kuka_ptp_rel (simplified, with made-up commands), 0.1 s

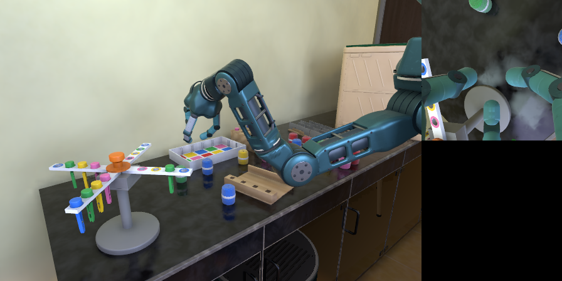R joints -73 65 89 -58 -97 -156, 389 485 249, 49 9 -87, -85 -15 -50, 35, tips 0 -26 152, 22 13 153, -23 13 153. Torso joints 375. Base. Camera -303 754 475, 86 -40 -32, -43 -90 -4

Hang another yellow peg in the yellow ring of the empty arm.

PTP_REL {A1 2.35, A2 -1.70, A3 2.98, A4 0.34, A5 0.05, A6 -1.32}
GRIP(35.1)
